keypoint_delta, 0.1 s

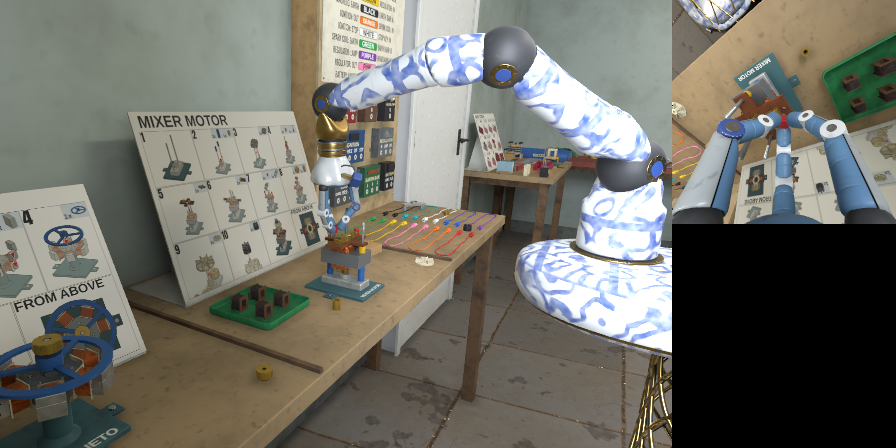R 4 252 991, 6 99 8, -100 5 1, 7, tips 0 -12 146, 11 6 146, -9 5 147. Base. Camera 412, 1 25 97, 100 -3 0

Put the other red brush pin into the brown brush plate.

R500504501493501499508500499t500508496i489494494m511494493 B500500500
